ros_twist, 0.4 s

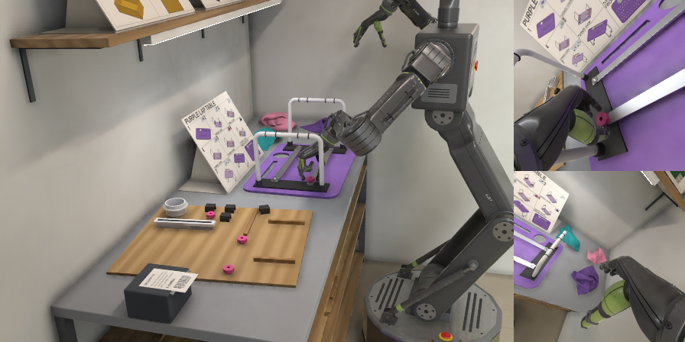R 353 -345 410, -1 0 -100, 100 -1 -1, 96, tips 15 -12 123, 21 106 124, 4 106 125, -13 107 122, -28 104 102. L 409 233 41, -3 14 -99, -97 -23 0, 21, tips 15 -22 124, 15 -72 125, 6 -44 74, -10 -40 66, -21 -39 60. Base. Camera -176 1846 742, 41 -84 -36, -91 -42 -5

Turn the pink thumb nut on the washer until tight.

right_twist: {linear: {x: 0.000, y: 0.000, z: 0.000}, angular: {x: 0.00, y: 0.00, z: 0.00}}
right_gripper: {position: 0.096}
right_thumb: {thumb_x: 0.000, thumb_y: 0.000, thumb_z: 0.000}
right_index: {index_x: 0.000, index_y: 0.000, index_z: 0.000}
right_middle: {middle_x: 0.000, middle_y: 0.000, middle_z: 0.000}
right_ring: {ring_x: 0.000, ring_y: 0.000, ring_z: 0.000}
right_little: {little_x: 0.000, little_y: 0.000, little_z: 0.000}
left_twist: {linear: {x: 0.000, y: 0.000, z: 0.001}, angular: {x: 0.00, y: 0.01, z: 0.56}}
left_gripper: {position: 0.021}
left_thumb: {thumb_x: 0.000, thumb_y: 0.000, thumb_z: 0.000}
left_index: {index_x: 0.000, index_y: 0.000, index_z: 0.000}
left_middle: {middle_x: 0.000, middle_y: 0.000, middle_z: 0.000}
left_ring: {ring_x: 0.000, ring_y: 0.000, ring_z: 0.000}
left_little: {little_x: 0.000, little_y: 0.000, little_z: 0.000}
cmd_vel: {linear: {x: 0.000, y: 0.000}, angular: {z: 0.000}}
